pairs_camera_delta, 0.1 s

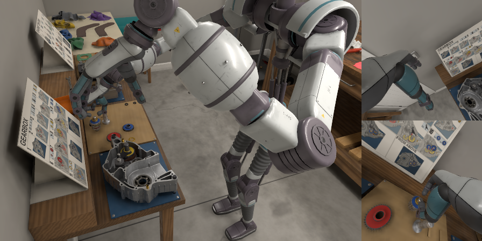R -422 -24 1325, -10 79 61, -93 14 -33, 12, tips 24 35 134, 26 81 135, 9 55 91. L -167 -43 660, -3 79 62, 94 -19 29, 119, tips 22 14 152, 30 -130 154, 6 -130 154. Base. Camera 895, 3 -79 -61

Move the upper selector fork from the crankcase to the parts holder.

R: position x=+4 y=-25 z=-26 rotation rx=+0.6 ry=-0.1 rz=-0.6 thumb thumb_x=+0 thumb_y=-1 thumb_z=+0 index index_x=+0 index_y=+0 index_z=+0 middle middle_x=+0 middle_y=+0 middle_z=+1 | L: position x=+0 y=+0 z=+0 | base forward=+0 left=+0 turn_left=+0.0
